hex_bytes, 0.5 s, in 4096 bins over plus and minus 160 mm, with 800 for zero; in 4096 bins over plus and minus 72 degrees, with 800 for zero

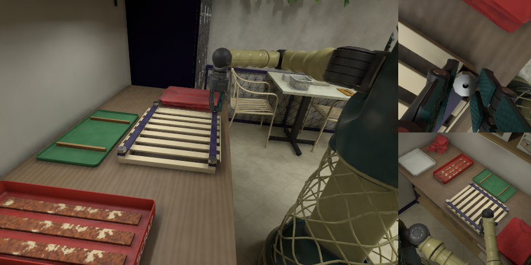R 113 389 971, 0 100 1, 98 0 21, 27. Base. Camera 457, 4 49 87, 100 -8 0

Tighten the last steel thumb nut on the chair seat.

80780680980480348DAE3800800800
